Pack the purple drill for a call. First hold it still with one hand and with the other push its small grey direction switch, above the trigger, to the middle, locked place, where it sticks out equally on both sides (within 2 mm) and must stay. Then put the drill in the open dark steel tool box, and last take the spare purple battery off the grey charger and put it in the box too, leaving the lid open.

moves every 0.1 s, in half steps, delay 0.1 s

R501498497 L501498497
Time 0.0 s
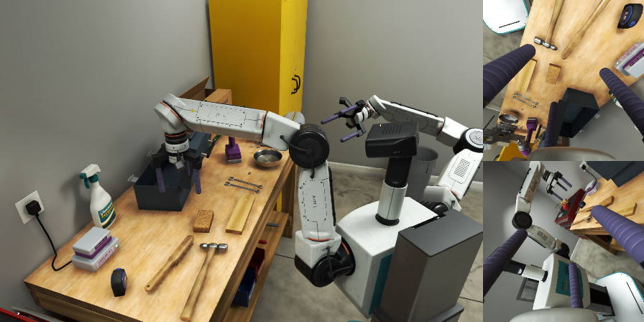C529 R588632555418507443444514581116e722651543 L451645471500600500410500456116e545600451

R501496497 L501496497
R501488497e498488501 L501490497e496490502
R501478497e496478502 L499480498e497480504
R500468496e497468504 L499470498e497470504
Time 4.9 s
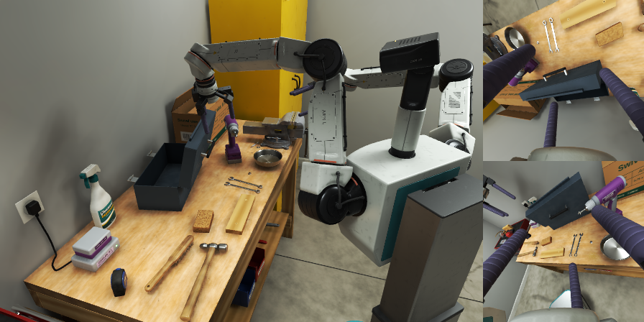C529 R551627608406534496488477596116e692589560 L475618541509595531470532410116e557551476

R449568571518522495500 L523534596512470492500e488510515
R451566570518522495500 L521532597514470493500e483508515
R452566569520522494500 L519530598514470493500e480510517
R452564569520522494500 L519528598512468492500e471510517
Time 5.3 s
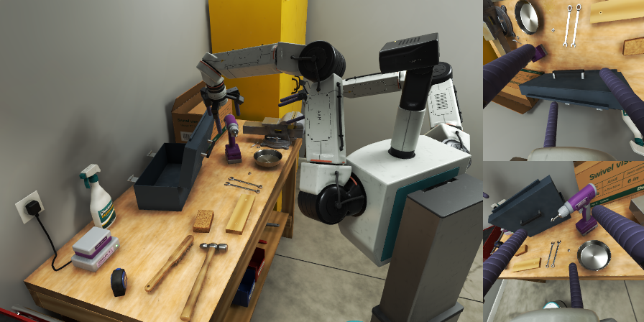C529 R541640622408537512499466594116e682592565 L479625560507592539491540409116e555553479

R451564570518522495500 L517528599512468492500e472514524
R452566572518522495500 L515526600514468493500e474520529
R453566571521522496500 L515528600514468493500e475526535
R455564570521522496500 L514526601514468493500e470530538
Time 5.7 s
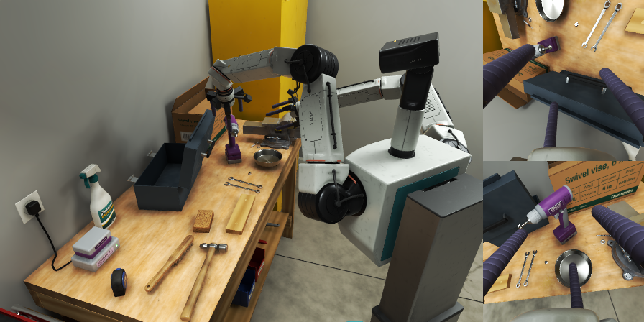C529 R529657640413538533512451586116e664604572 L484633585501587549519548414116e549557485

R457558565518520495500 L514524601514468493500e473534543
R460552557516518496500 L513526599514468493500e476542550
R470538542513514498500 L513528599512470494500e479550556
R483526529508510498500 L511532596511472495500e479558560
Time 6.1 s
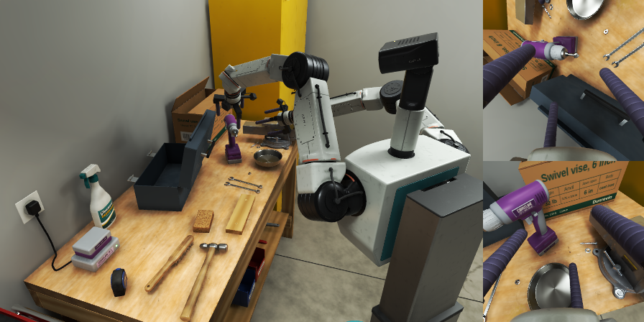C529 R521669653419536547520441578116e652612574 L486639605495583555540552425116e546562492

R494508514504506500500 L507538584509478495500e473562557
R499500503 L502542569508486498500e473564552
L495538547506494499500e480556544
R500496496 L494528528503498501500e485544532
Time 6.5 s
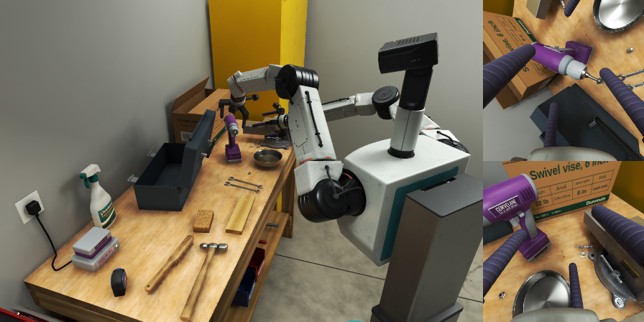C529 R518673658422534552523438575116e647617575 L488648624489581558554554435116e542574502

L495512512
hold
hold
hold
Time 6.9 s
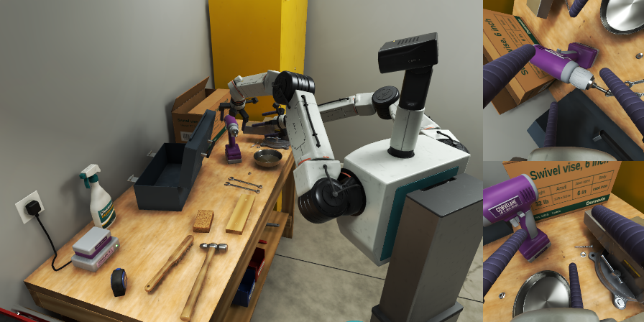C529 R518673657422534552523438575116e647616575 L487653629488580559555554436116e541578506

hold
hold
R500496496 L500498496
L499496494
hold
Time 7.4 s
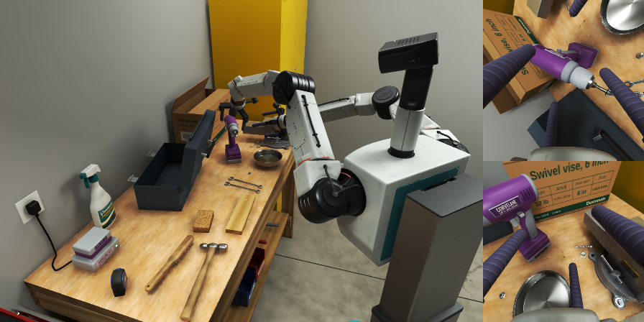C529 R518673657422534552523438575116e647616574 L487653629488580559555554436116e541578506

hold
hold
R491500500 L499514507
R481504503 L498530519502500499500
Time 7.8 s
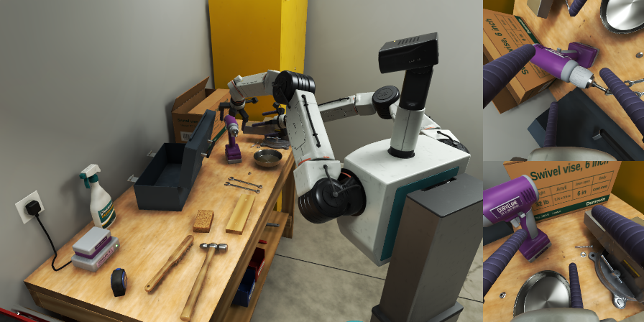C529 R518673657422534552523438575116e647616574 L487653629488580559555555436116e541578506

R472508507 L495544525
R468510512 L492546529
R464510509 L494544528
R464508509 L495538525
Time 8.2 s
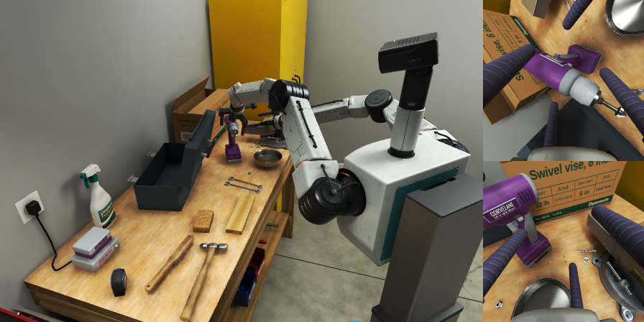C529 R510676660422534552523438575116e637621573 L486664636489580559555554436116e537589512

R470508507 L494534523
R474504507 L494534523
R482504505 L494530519
R487502502 L496524513502498499460
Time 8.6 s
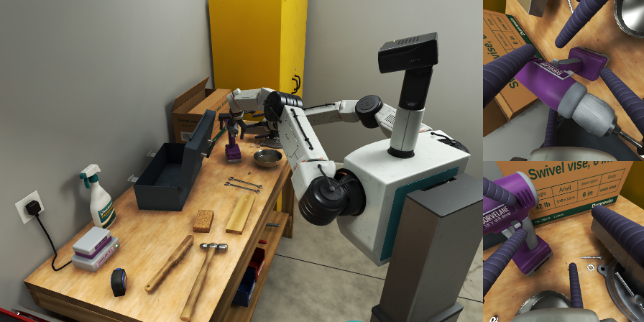C529 R504677662422534552523438575116e630624571 L485671641489580559555554436116e534597515

R496500500 L498510505502498499460
R501498497 L502500499501500502460
L503494496501500502460
R503496496 L502496495500500500479
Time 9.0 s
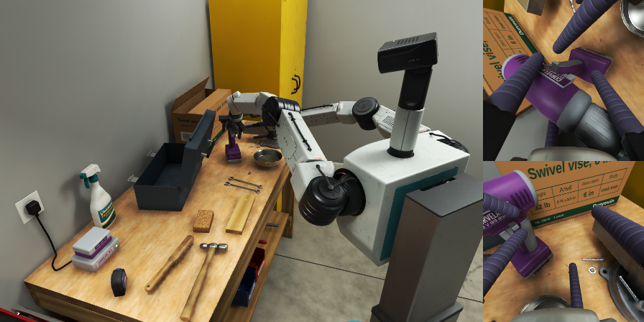C529 R503678663422534552523438575116e627626570 L484673643488580559555555437077e533602517

hold
hold
hold
L501498493
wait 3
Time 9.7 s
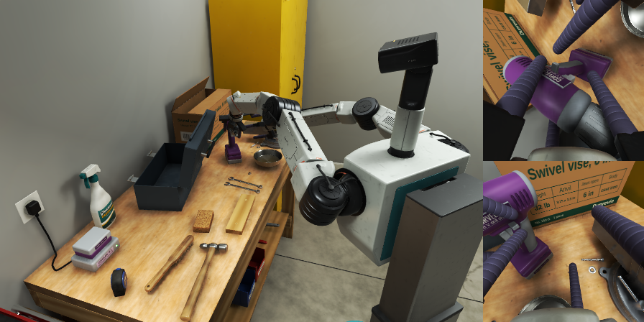C529 R503678663422534552523438575116e627626570 L484673643488580559555555437077e533602517

hold
R504496495
hold
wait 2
R488498495
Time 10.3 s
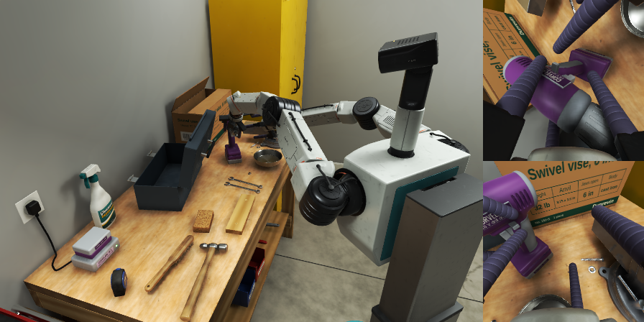C529 R503678663422534552523438575116e627626570 L484673643488580559555555437077e533602517

R478500493
R479500490
R488498495
R493496495
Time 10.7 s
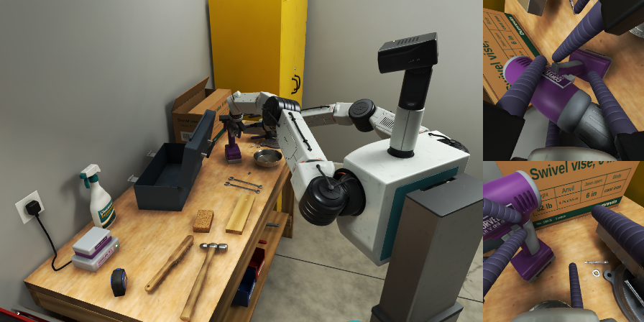C529 R499678662422534552523438575116e622628568 L484673643488580559555555437077e533602517

R495498494
R492498493
R489498492
R492498493500502500500
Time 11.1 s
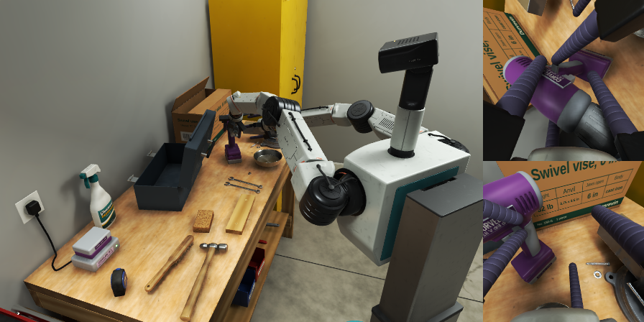C529 R498678662422534552523438575116e621628567 L484673643488580559556555438077e533602517

hold
hold
R502498495
R514498497
R527498500
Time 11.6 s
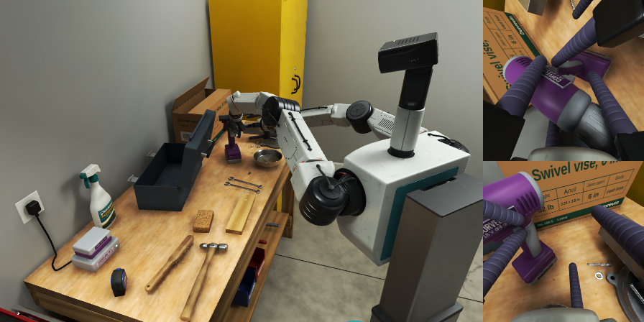C529 R497678662422534552523438575116e620628567 L484673643488580559556555438077e533602517

R522496500
R510496497
hold
L499498494
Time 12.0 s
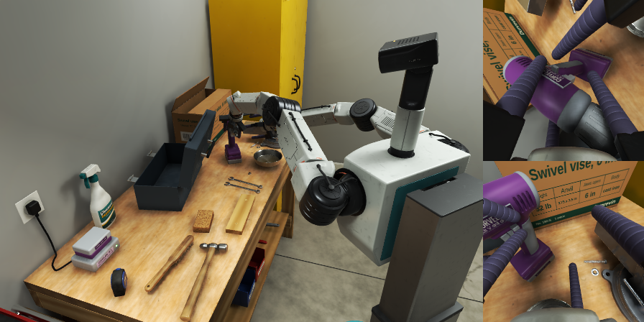C529 R501678663422534552523438575116e624627569 L484673643488580559555555437077e533602517

hold
hold
hold
hold
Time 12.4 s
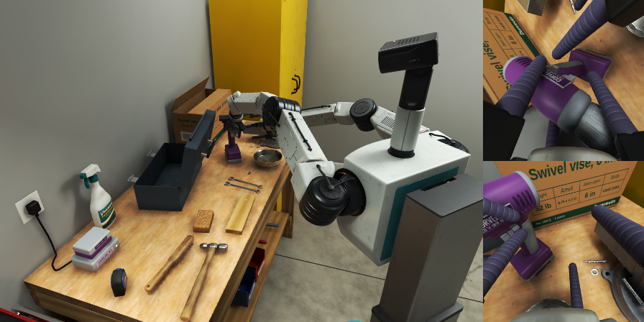C529 R501678663422534553523438575116e624627569 L484673643488580559555555437077e533602517

L501498493
R500500496
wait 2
R503496496
hold
R513496498
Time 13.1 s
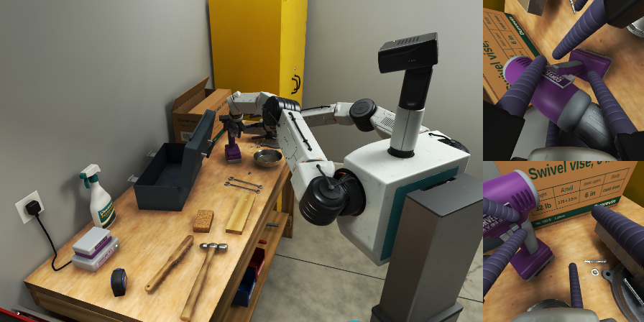C529 R501679663422534553523438575116e624627569 L484673643488580559555555437077e533602517

R531496500
R551490499 L501486493
R566480488 L501462493
R575470479 L503428492
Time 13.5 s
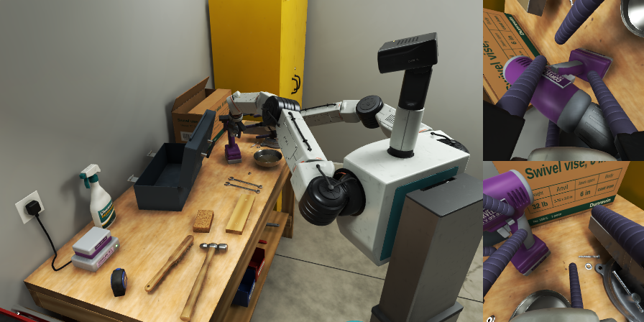C529 R508678663422534553524438575116e631625572 L484673643489580559555554437077e533602517

R581460470 L504388491505500502500
R583456464 L507364483509500504500
R583456464 L506364477509498504500
R577462470 L507374478
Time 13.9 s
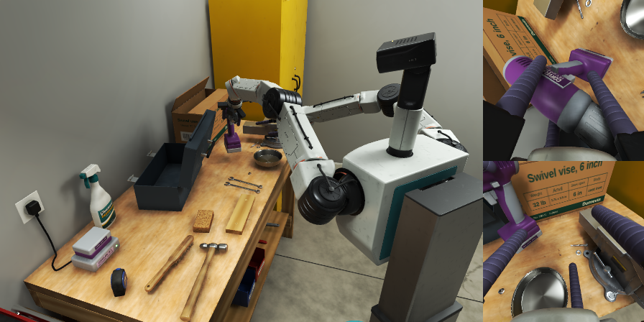C529 R528669656422534553524438575116e658612575 L484649641488579560556555438077e534590512

R566468475 L504382482505498502500
R551476481 L501382484506498504500
R537482485 L500382482508500503500
R523488488 L500380478508500503500
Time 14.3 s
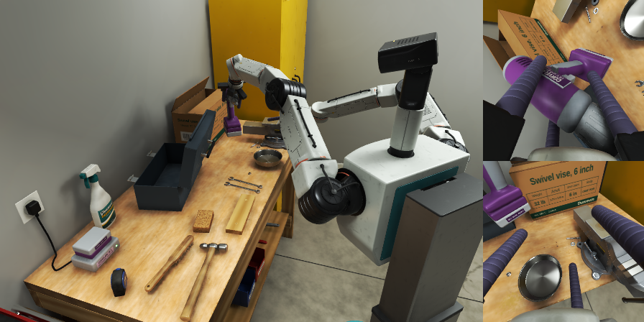C529 R540664653422534553524438575116e670606573 L485626638487578561556556440077e535583508

R511492490 L495380473508498503500
L489382470
L479388464506498504500
L463400454508498503500
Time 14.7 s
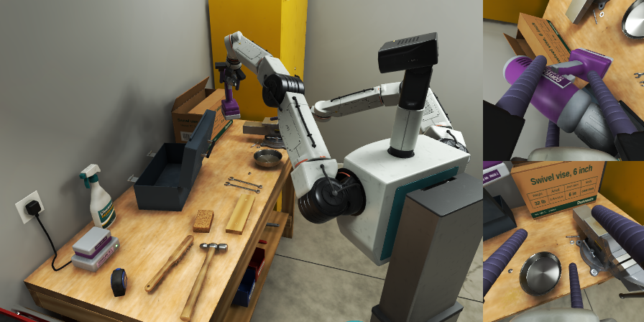C529 R541663652422534553524438575116e671605573 L483602632486577563557558442077e531579504

L451410444508498503500
L438424435505496502500
L428442429
L420462428504498503500e471486474
